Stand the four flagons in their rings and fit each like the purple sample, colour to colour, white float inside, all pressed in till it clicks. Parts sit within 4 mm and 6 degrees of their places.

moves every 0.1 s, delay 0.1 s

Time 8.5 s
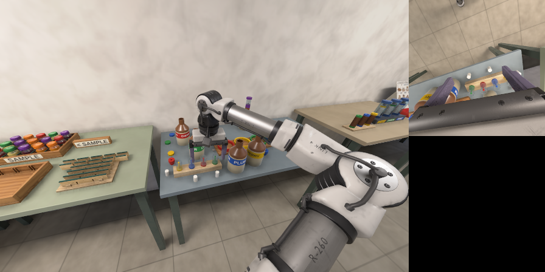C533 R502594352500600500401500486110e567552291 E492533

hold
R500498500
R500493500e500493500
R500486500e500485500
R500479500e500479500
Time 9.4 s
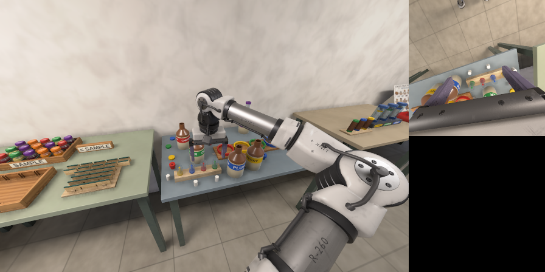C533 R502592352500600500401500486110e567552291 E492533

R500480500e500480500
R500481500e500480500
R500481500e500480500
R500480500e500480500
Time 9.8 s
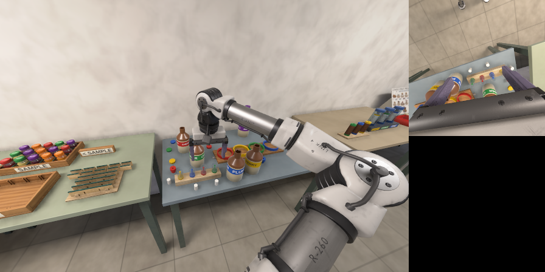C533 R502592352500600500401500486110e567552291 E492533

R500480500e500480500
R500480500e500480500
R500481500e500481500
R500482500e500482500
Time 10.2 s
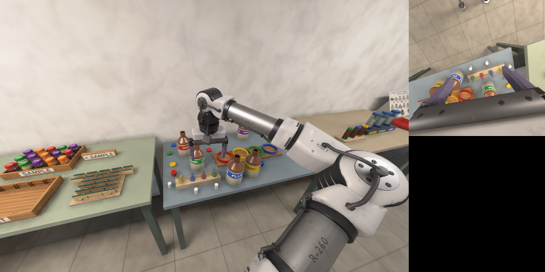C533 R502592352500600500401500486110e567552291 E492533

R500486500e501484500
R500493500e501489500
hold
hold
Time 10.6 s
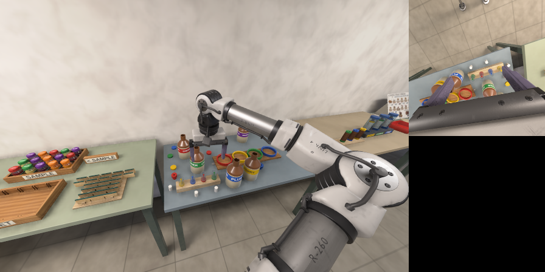C533 R502594352500600500401500486110e567552291 E492533

hold
hold
R508506509500503500500
R517514519500506500484
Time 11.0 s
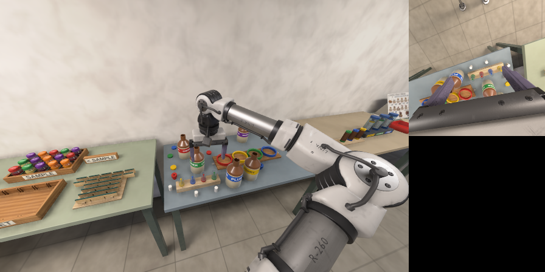C533 R502594352500600500401500486110e567552291 E492533

R526522528500511500500
R532526533500516500462
R535526535500518500500
R535524535500519500465
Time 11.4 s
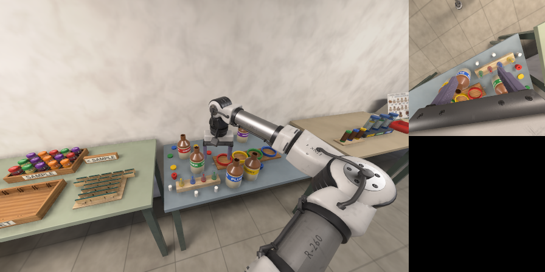C533 R513603364500600500400500505083e568556292 E492533

R535519535501520500500
R535516536501520499500
R534518537501520499500
R533524537500520500500
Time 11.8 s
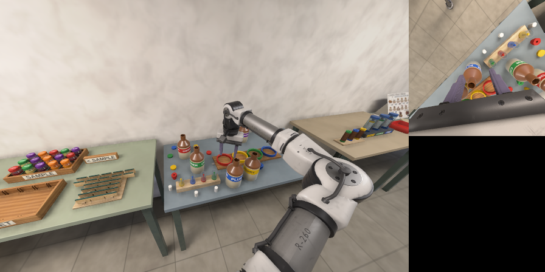C533 R528611379500600500406500533055e567561297 E492533

R532529537500519500500
R529531536501517499500
R523527529501512499500
R516521520501507500500
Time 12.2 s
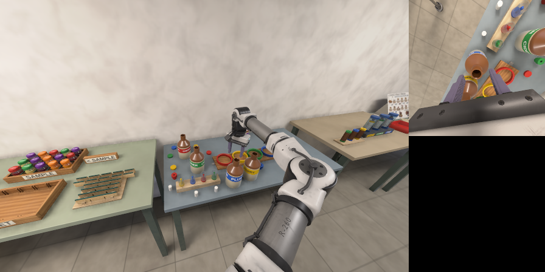C533 R541623395500600500417500556055e561568305 E492533

R509511510501504500500
R503504504
hold
hold
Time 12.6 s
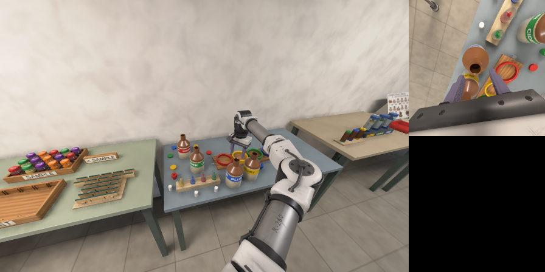C533 R544628399500600500420500560055e559571309 E492533

R500513498
R501527496
R501532497
R501527499
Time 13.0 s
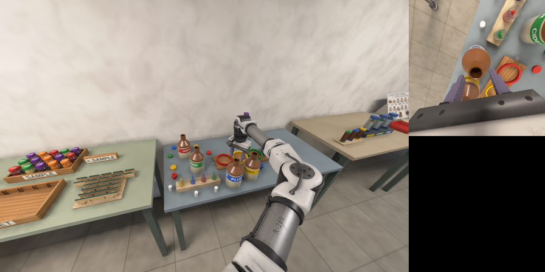C533 R544635398500600500420500560055e560574308 E492533

R500519499
R500512500
R500505500
R500502500
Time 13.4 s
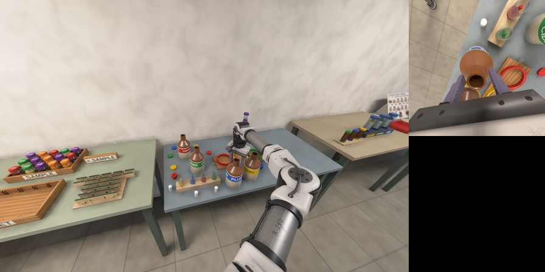C533 R544642398500600500420500560055e560578308 E492533

R500500500500500500473
hold
R500500500
hold
hold
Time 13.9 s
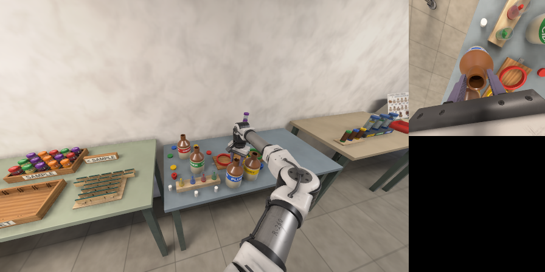C533 R544643398500600500420500560038e560579308 E492533

hold
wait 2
R500488500
R500474500
R500455501
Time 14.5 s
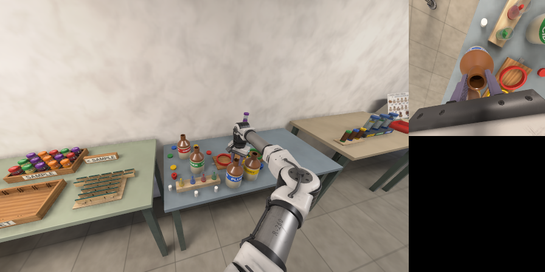C533 R544642397500600500420500560037e560578308 E492533

R500438500
R500435500
R500439500
R499444500
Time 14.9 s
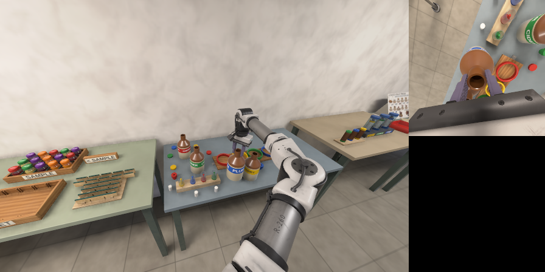C533 R544622397500600499420500560037e559568308 E492533

R499445500
R500453500
R500464499
R500480499
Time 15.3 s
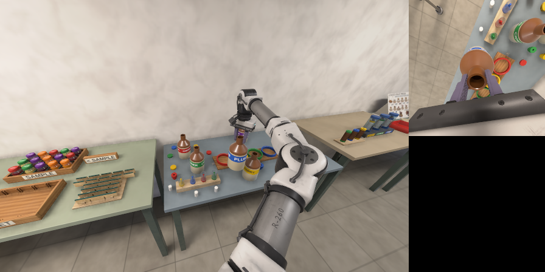C533 R544601398500600500420500560037e555559309 E492533

R500490500
hold
hold
hold
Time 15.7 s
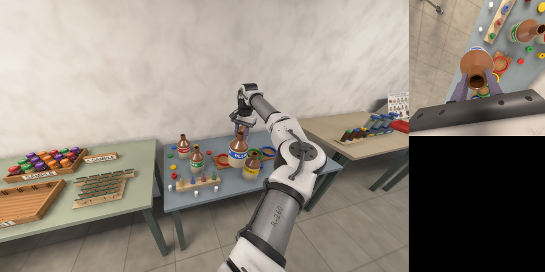C533 R544597398500600500420500560037e554557309 E492533

hold
R500494498
R500494497
hold
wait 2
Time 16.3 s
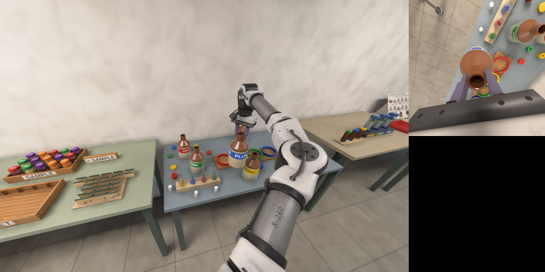C533 R544597397500600500420500560037e554557308 E492533

hold
B503497501
B509492502
B517487503
R501496501 B524481505
B530476506
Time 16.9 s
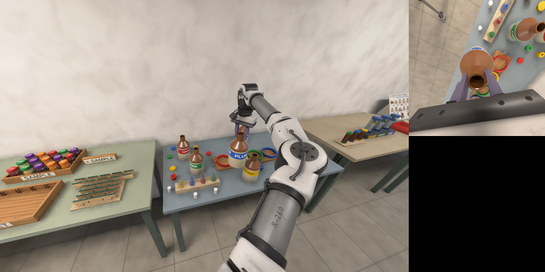C533 R544597397500600500420500560037e554557309 E492533

B535472508
B540468508
B545464509
B548462510
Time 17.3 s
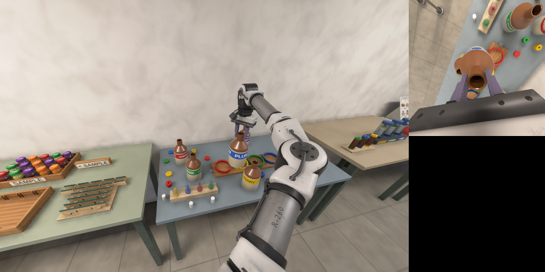C533 R544597397500600500420500560037e554557309 E492533

B551460511
B553458511
B554457511
B553458511
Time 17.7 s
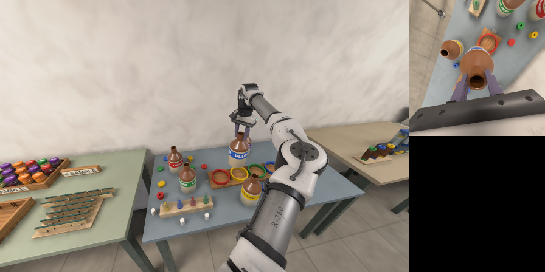C533 R544597397500600500420500560037e554557309 E492533

B552459511
B551460511
B548462510
B544465509
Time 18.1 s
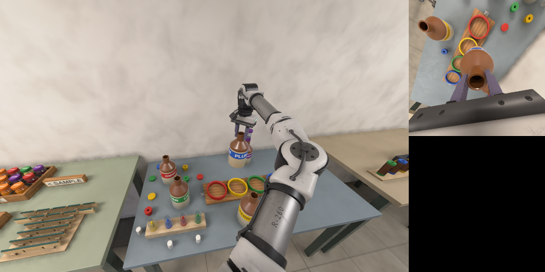C533 R544597397500600500420500560037e554557308 E492533

B539468508
B535472508
B529477507
B523482505
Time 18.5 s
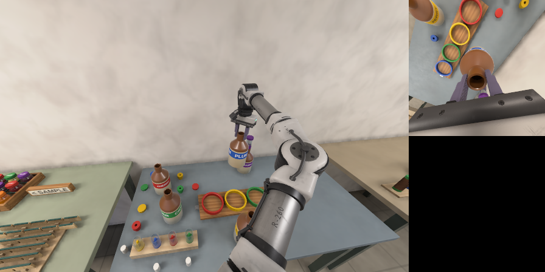C533 R544597397500600500420500560037e554557308 E492533

B516487503
B509493502
hold
hold
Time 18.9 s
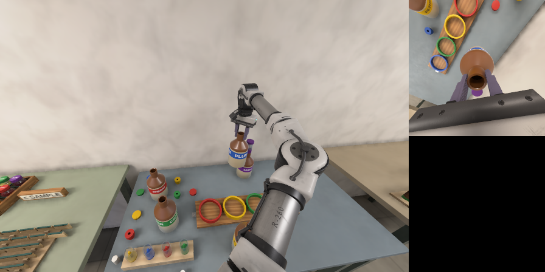C533 R544598397500600500420500560037e554557308 E492533

hold
hold
hold
hold
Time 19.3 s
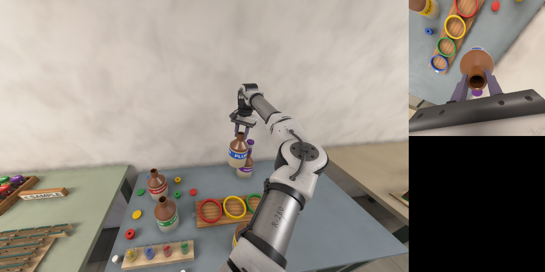C533 R544597397500600500420500560037e554557308 E492533

hold
R509498493500501500500
R519504486500502500500
R531510479500507500500
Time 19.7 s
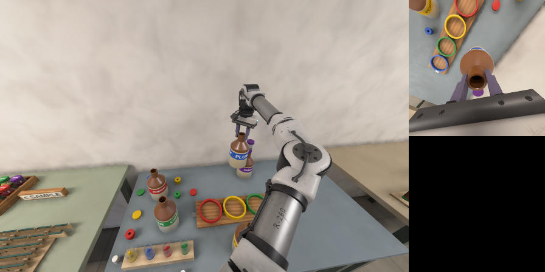C533 R547598396500600500421499561037e555557307 E492533

R536513476500511500500
R539515473500514500500
R539515473500515500500
R540513473499517500500
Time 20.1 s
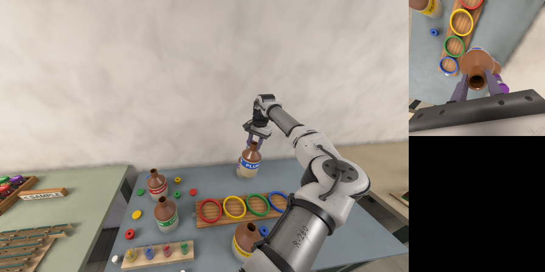C533 R562607386500600501432499573037e566560297 E492533

R541511473499517500500
R540510473500517500500
R540512473500517500500
R539515473500517500500
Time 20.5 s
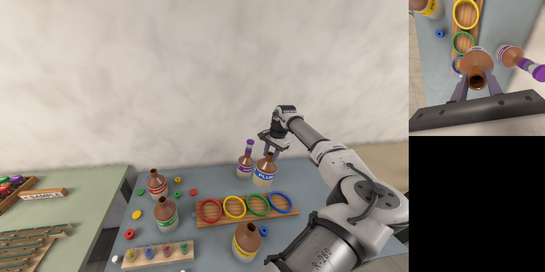C533 R579614375500600500453499588037e574563285 E492533

R538518473500516500500
R536518474500515500500
R534518476499513500500
R527516481499509500500
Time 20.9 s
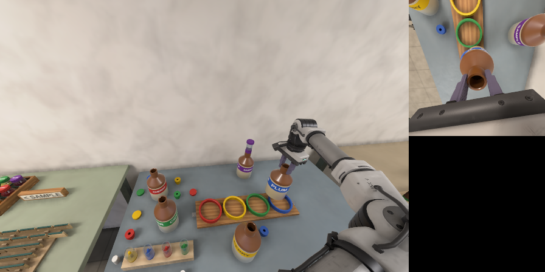C533 R596624364500600500474500597037e579568275 E492533

R519511487500505500500
R508503493
hold
R499493500
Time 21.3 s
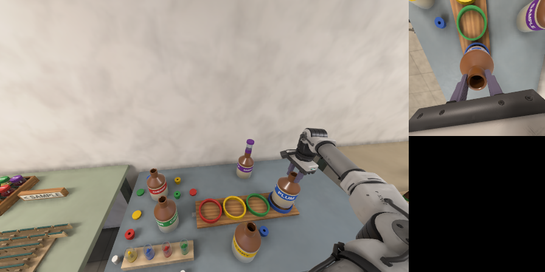C533 R603630359500600500481500598037e581571271 E492533

hold
R500495499
R499498499
R498502499
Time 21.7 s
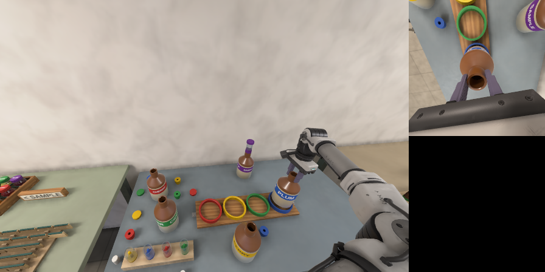C533 R603630360500600500481500598037e581571271 E492533

R497505500
R498507500
R499508499
R500507499
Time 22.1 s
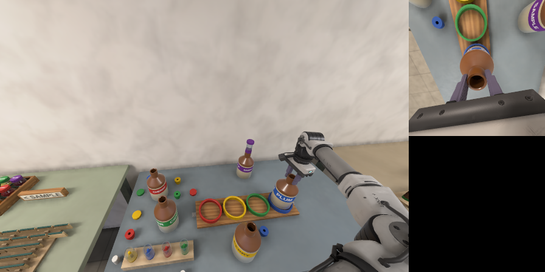C533 R602635360500600500481500598037e582573271 E492533

R500505499
R500502499
R499500499
hold
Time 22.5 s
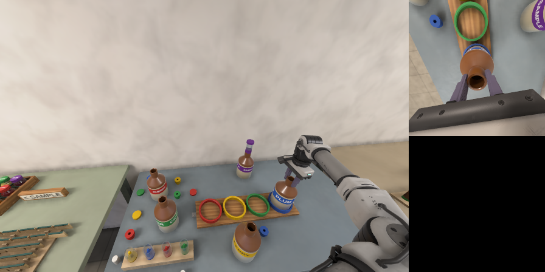C533 R602638360500600500481500598037e582575271 E492533

hold
R499501500500500500515
R499499500
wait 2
R500499499
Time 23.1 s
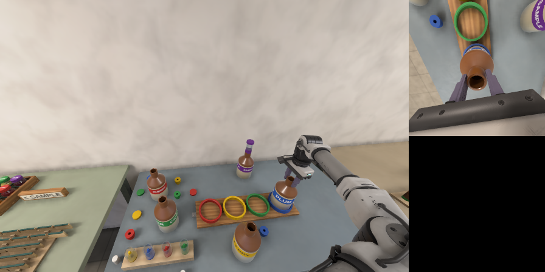C533 R602638360500600500481500598047e582575271 E492533

hold
hold
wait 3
R500501501
hold
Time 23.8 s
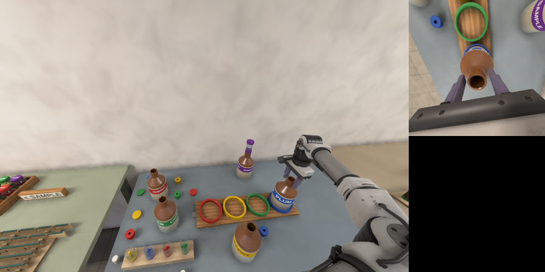C533 R602638360500600500481500598052e582575271 E492533

hold
hold
R500488499
R499476499
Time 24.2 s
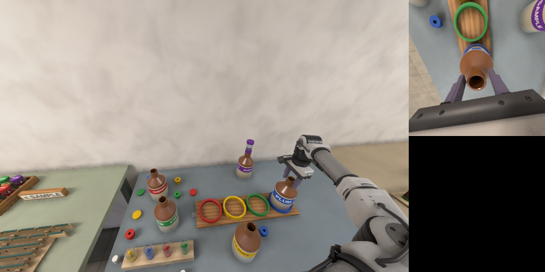C533 R602638360500600500481500598052e582575272 E492533

R491474498
R481478497
R467480495
R456480493
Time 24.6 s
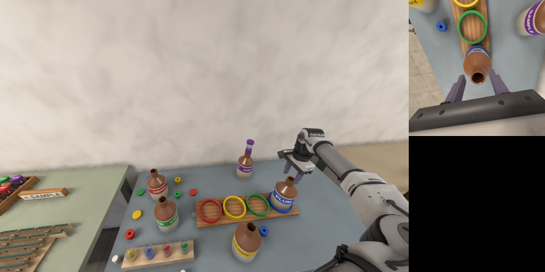C533 R598628359500600500481500598052e582570270 E492533

R449482491
R447485491500500500500
R446491491
R445497491
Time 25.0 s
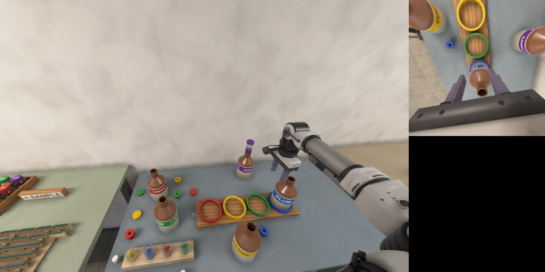C533 R578621356501600500481500598052e582564265 E492533

R445504491
R446508491
R446511492
R445512492500500501503
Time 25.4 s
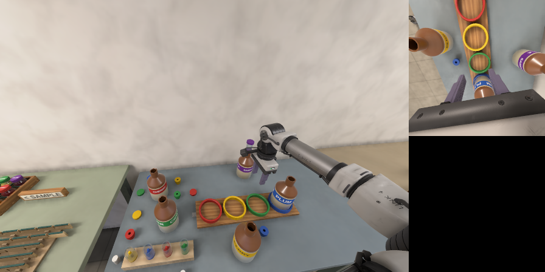C533 R555622351501600500481500598052e582561265 E492533

R445511492
R446510492
R446509493
R445508493
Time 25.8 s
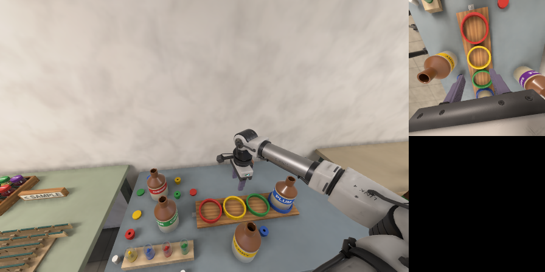C533 R531627348500600500481500598055e580561271 E492533

R445507492
R445506492
R445504492
R444503492
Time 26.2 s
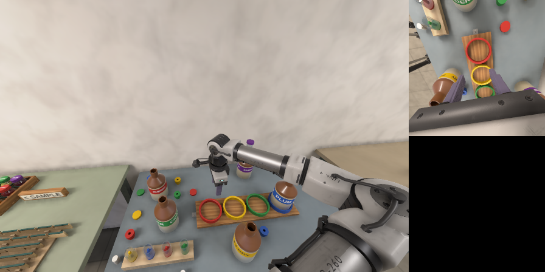C533 R508630344500600500481500598055e574560283 E492533

R445502492
R445502492
R445501493
R444500493
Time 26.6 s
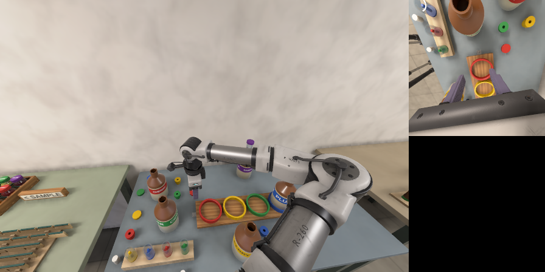C533 R485631341500600500481500598055e564558299 E492533

R445499492
R447500492
R457501494
R469501496
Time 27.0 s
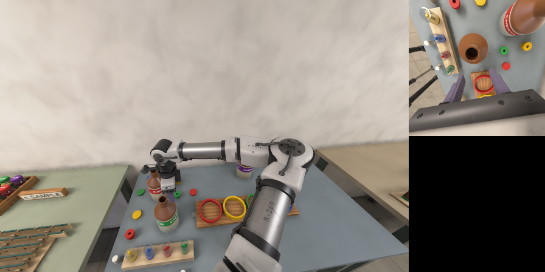C533 R461631337500600500481500598055e548557314 E492533

R484500498
R494500499
hold
hold
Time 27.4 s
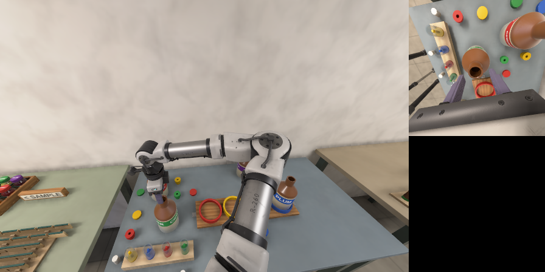C533 R453631336500600500481500598055e541557319 E492533

R502510498
R502519497
R502523498
R501522499
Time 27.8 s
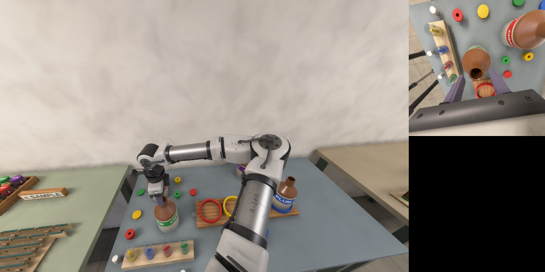C533 R453635336500600500481500598055e541559319 E492533

R500517500
R499510500
R500505500
hold
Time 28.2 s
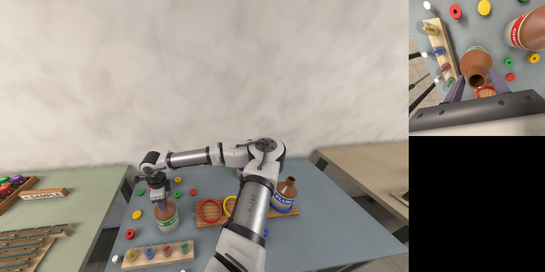C533 R453643335500600500481500598055e540562321 E492533

hold
R500500500500500500473
hold
hold
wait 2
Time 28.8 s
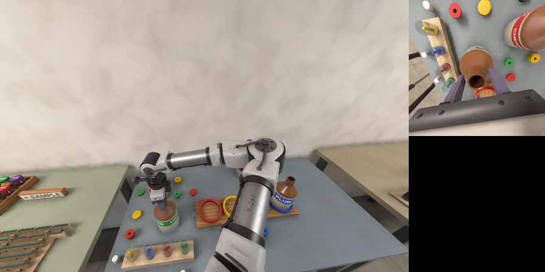C533 R453643335500600500481500598048e540563321 E492533

hold
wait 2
R502488500
R507476501
R521468504
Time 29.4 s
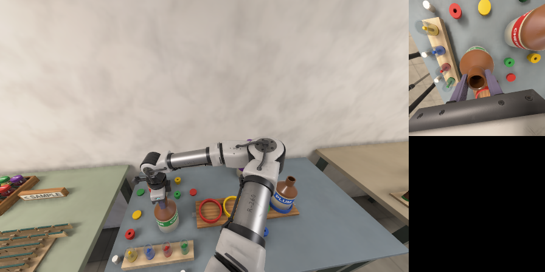C533 R454642335500600500481500598038e541562320 E492533

R537464507
R549470509
R553478509
R554485508
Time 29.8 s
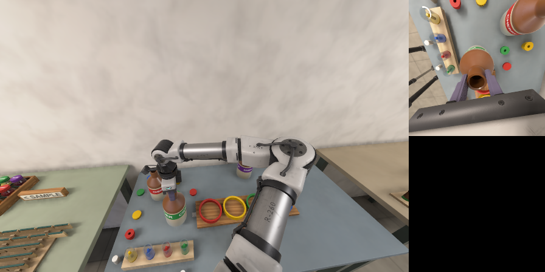C533 R467631338500600500481500598038e553557310 E492533

R553485509
R553486509
R553486509
R554486509
